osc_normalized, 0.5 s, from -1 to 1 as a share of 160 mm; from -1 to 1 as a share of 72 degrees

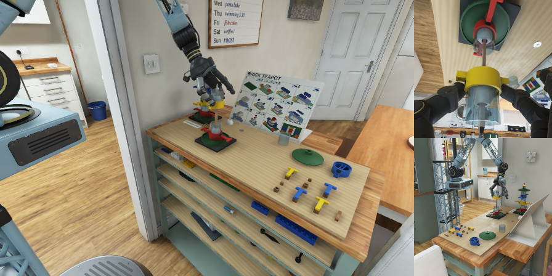R 640 -292 220, -6 -56 -83, 99 -11 0, 50, tips 0 -38 175, 30 95 176, 0 35 177, -30 95 176. Camera -103 -609 471, 79 38 -48, 44 -90 1

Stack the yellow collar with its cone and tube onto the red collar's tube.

[0.002, -0.001, -0.383, -0.013, -0.003, 0.003, 0.53, 0.000, 0.000, 0.000, 0.000, 0.000, 0.000, 0.000, 0.000, 0.000, 0.000, 0.000, 0.000]
